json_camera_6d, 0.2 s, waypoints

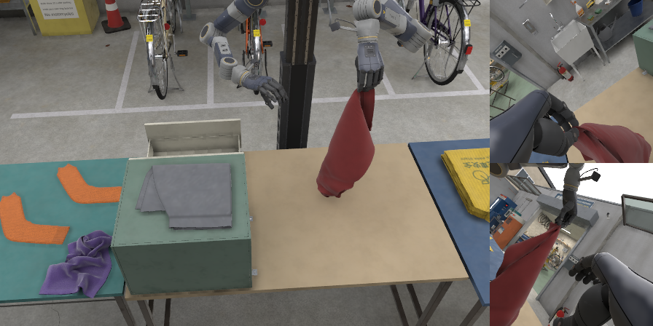R 119 -223 1591, 57 81 12, 48 -22 -85, 70, tips 15 4 124, 21 89 126, 4 89 126, -12 90 121, -28 91 108. L 373 -249 1412, 2 70 71, -6 -71 70, 0, tips 15 -45 122, 20 -59 125, 4 -57 123, -12 -54 122, -28 -57 110. Base. Camera 2181, -2 -70 -71
{"right": {"position": [0.119, -0.223, 1.591], "rotation": [0.666, -0.540, 0.515, 0.482, -0.216, -0.849], "gripper": 0.070, "thumb": [0.015, 0.004, 0.124], "index": [0.021, 0.089, 0.126], "middle": [0.004, 0.089, 0.126], "ring": [-0.012, 0.090, 0.121], "little": [-0.028, 0.091, 0.108]}, "left": {"position": [0.373, -0.249, 1.412], "rotation": [-0.998, 0.057, -0.028, -0.060, -0.708, 0.704], "gripper": 0.000, "thumb": [0.015, -0.045, 0.122], "index": [0.020, -0.059, 0.125], "middle": [0.004, -0.057, 0.123], "ring": [-0.012, -0.054, 0.122], "little": [-0.028, -0.057, 0.110]}, "base": [0.000, 0.000, 0.000]}

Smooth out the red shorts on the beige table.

{"right": {"position": [0.119, -0.223, 1.591], "rotation": [0.666, -0.540, 0.515, 0.481, -0.216, -0.849], "gripper": 0.070, "thumb": [0.015, 0.004, 0.124], "index": [0.021, 0.090, 0.126], "middle": [0.004, 0.089, 0.126], "ring": [-0.012, 0.090, 0.121], "little": [-0.028, 0.091, 0.109]}, "left": {"position": [0.373, -0.250, 1.411], "rotation": [-0.997, 0.062, -0.035, -0.069, -0.704, 0.707], "gripper": 0.000, "thumb": [0.017, -0.055, 0.117], "index": [0.020, -0.049, 0.121], "middle": [0.004, -0.055, 0.123], "ring": [-0.012, -0.054, 0.122], "little": [-0.028, -0.057, 0.110]}, "base": [0.000, 0.000, 0.000]}
